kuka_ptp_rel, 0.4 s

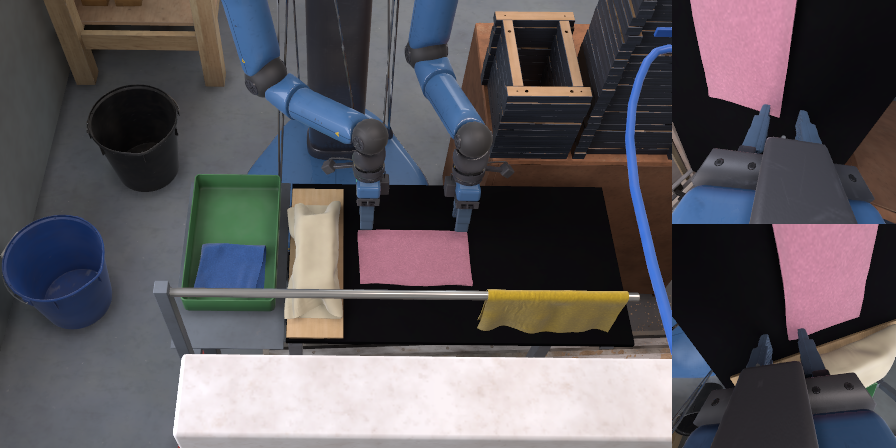R joints -47 5 101 -12 -95 -45, 402 65 35, 28 0 -96, 96 0 28, 39. L joints 14 -12 119 4 -92 -104, 406 280 34, 27 -1 -96, -96 1 -27, 39. Torso joints 530. Base. Camera 1361 -18 1542, -53 1 -85, 0 100 1

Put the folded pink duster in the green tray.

R: PTP_REL {A1 0.65, A2 2.08, A3 -0.44, A4 1.73, A5 -3.24, A6 3.37}
L: PTP_REL {A1 0.87, A2 -0.35, A3 2.55, A4 -0.33, A5 -2.88, A6 0.66}
L: GRIP(42.1)
